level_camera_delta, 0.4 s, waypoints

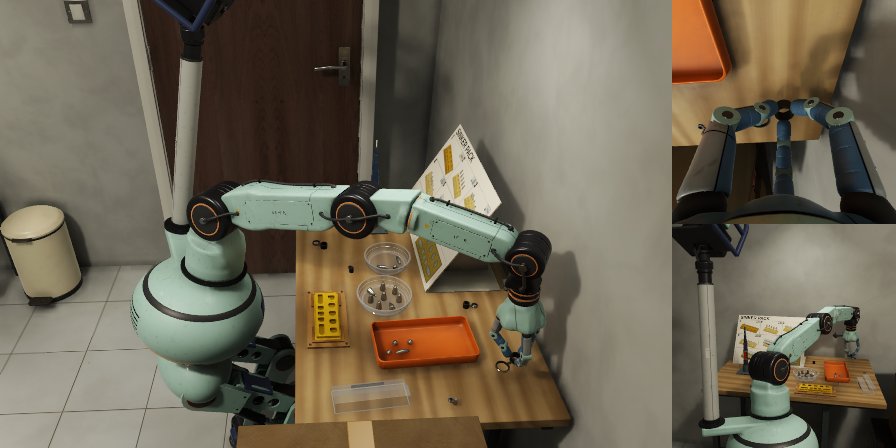R 382 928 877, 7 100 -5, 89 -8 -44, 18, tips 0 -16 146, 15 9 146, -16 9 146. Base. Camera 987, 0 56 83, 100 0 0

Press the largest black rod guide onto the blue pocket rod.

R492486515500502500482t500507497i492495496m510495496 B500500500
